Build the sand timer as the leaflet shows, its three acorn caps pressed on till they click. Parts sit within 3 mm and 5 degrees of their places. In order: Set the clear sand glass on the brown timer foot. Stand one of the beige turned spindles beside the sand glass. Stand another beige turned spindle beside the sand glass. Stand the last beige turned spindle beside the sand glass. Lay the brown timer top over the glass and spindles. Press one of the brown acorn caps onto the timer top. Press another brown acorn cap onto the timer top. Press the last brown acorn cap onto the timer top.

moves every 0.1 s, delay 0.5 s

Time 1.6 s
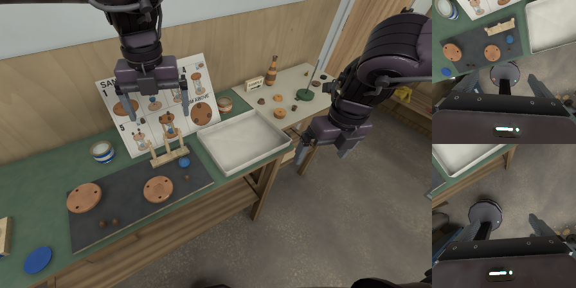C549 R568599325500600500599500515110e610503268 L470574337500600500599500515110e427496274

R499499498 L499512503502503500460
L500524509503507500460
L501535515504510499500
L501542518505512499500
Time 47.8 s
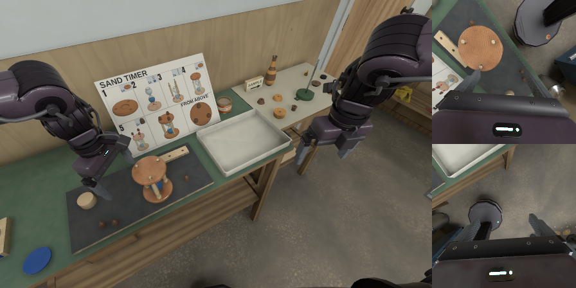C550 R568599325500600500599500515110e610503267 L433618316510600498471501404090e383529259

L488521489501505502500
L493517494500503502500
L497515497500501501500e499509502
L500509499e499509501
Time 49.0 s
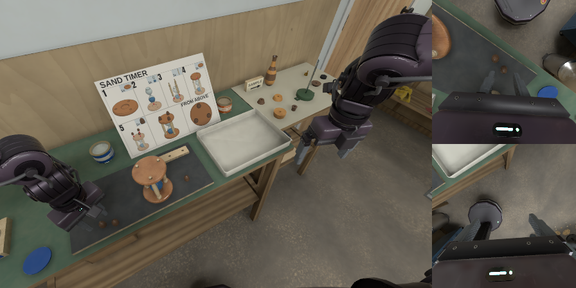C550 R568599325500600500599500515110e610503268 L416642300500600500449500414041e375541247

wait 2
L501508500
L501516500
L500517499e501513505
L500514499
L499508498
hold
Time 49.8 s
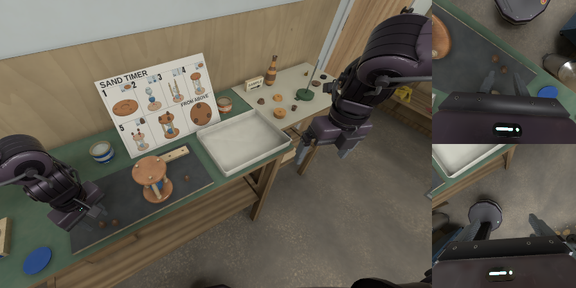C550 R568599325500600500599500515110e610503268 L416643301500600500449500414041e375542248

hold
L501499499500500500460
hold
hold
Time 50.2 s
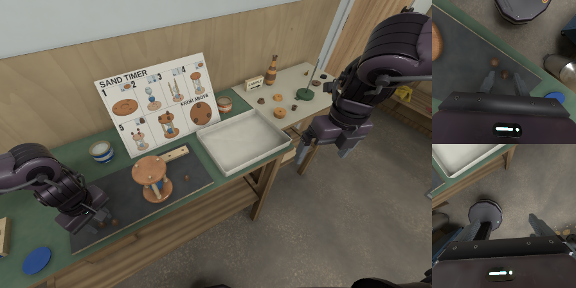C550 R568599325500600500599500515110e610502267 L416649300500600500449500414041e376545249

hold
hold
L500499499
hold
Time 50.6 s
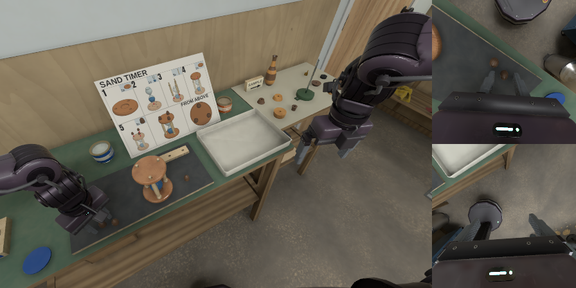C550 R568599325500600500599500515110e610502267 L416649300500600500449500414041e375545249

hold
L500497499
L502486501500501500500
L506474505500503500500
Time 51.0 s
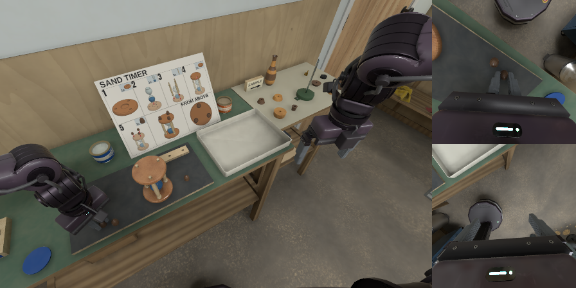C550 R568599325500600500599500515110e610502267 L416649300500600500449500414016e375545249

L513466514500508500500
L520462523500512500500
L525461526500514500500e516479529
L526461526500515500500e521470530
L527462527500515500500e525469530
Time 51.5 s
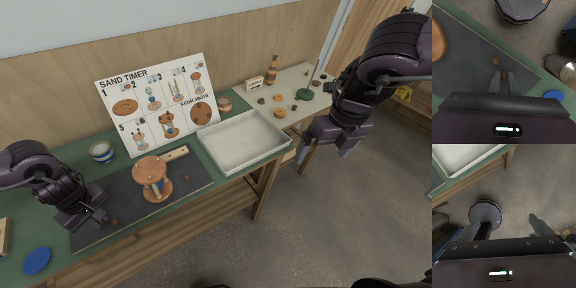C550 R568599325500600500599500515110e610502267 L417643302500600500447500415016e376543249

L527465527500514500500e528469528
L527469528500513500500e530473527
L525473529500513500500
L521481524500511500500
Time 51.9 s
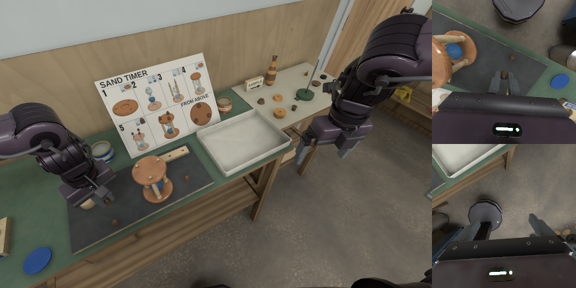C550 R568600325500600500599500515110e610503267 L427627313500600500431500428016e382534259

L514490516501508500500e520490514
L507501509501505499500e514492509
L503507504e509498507
L501506500500500500500
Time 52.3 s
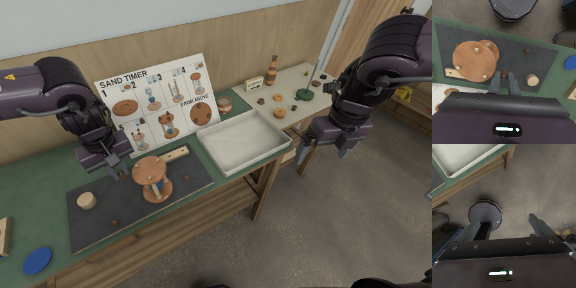C550 R568599325500600500599500515110e610503267 L439613326500600500417500444016e394523271

hold
L499500499
hold
hold
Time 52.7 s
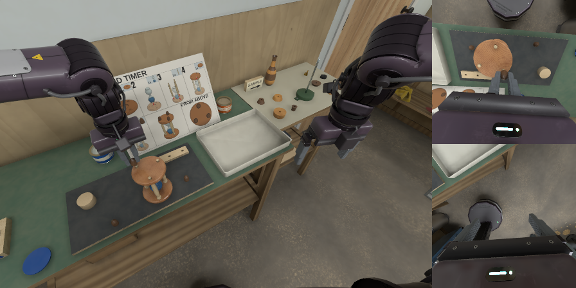C550 R568600325500600500599500515110e610503267 L443613331500600500413500451016e400519275

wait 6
L499501499
L499503499
L499504499
L499505499
L499505498
L500505498
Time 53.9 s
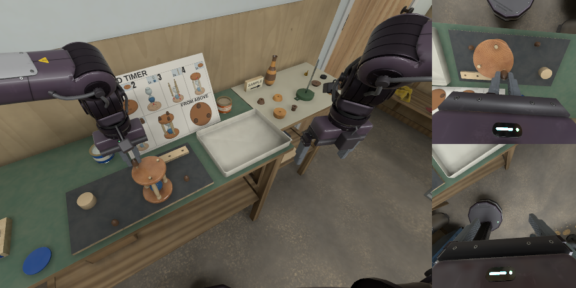C550 R568600325500600500599500515110e610503267 L443613331500600500413500451016e400520275

L500505498
L499505499
L499506499
L499509499
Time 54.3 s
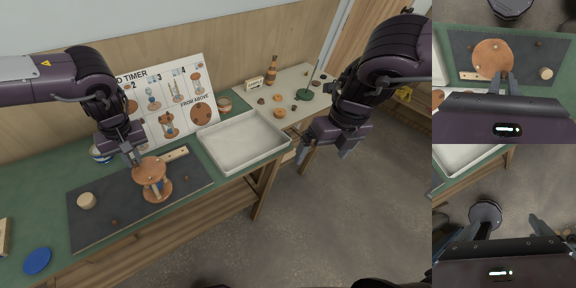C550 R568600325500600500599500515110e610503267 L443615331500600500413500451016e400521275

L499511498
L498512498
L498500499500500500500
hold
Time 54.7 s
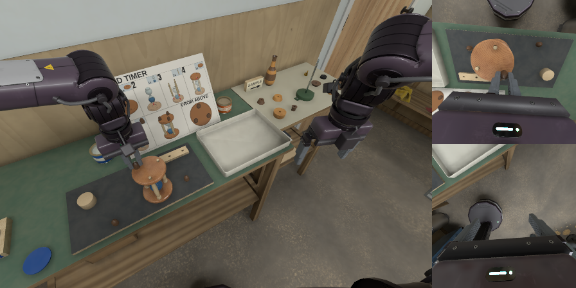C550 R568600325500600500599500515110e610503268 L443616332500600500413500451016e400521276

hold
hold
hold
hold
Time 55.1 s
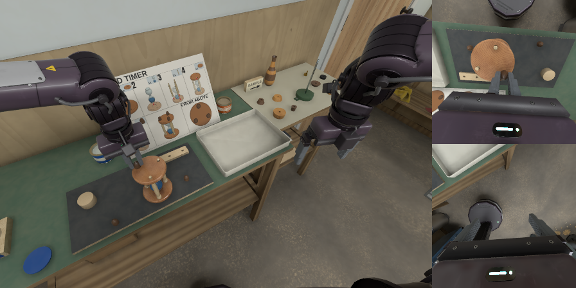C549 R568600325500600500599500515110e609503268 L443617332500600501413500451016e400522277

hold
L499500498499500500524
hold
hold
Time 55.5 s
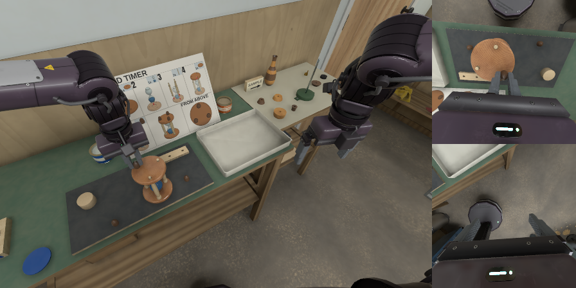C550 R568599325500600500599500515110e610503267 L443617332500600501413500451016e400522276

hold
hold
hold
L499497498
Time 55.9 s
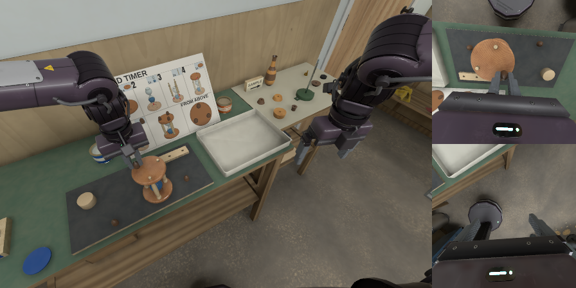C550 R568600325500600500599500515110e610503267 L443617332500600500413500451016e400522276

L499486498
L499477496500501500500
L495480488500504500500
L489489479500508500500
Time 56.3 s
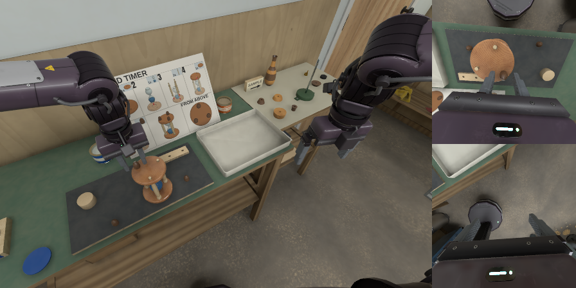C550 R568599325500600500599500515110e610503267 L443617331500600500413500451040e400522276

L483505471500511500500
L479518467500513500500
L479524465500514500500e478509478
L481526466500515500500
